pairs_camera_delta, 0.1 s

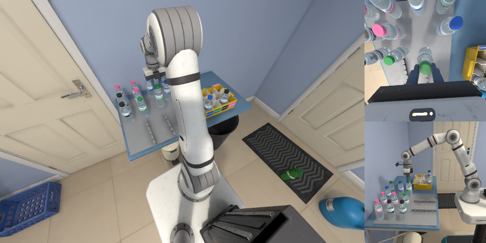R -152 -215 739, -1 60 80, 89 -36 27, 30. Base. Camera 692, 0 -60 -80

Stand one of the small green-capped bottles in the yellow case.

position x=+45 y=-17 z=-23 rotation rx=+0.1 ry=+0.0 rz=+0.0 grip=-12 | base forward=+0 left=+0 turn_left=+0.0
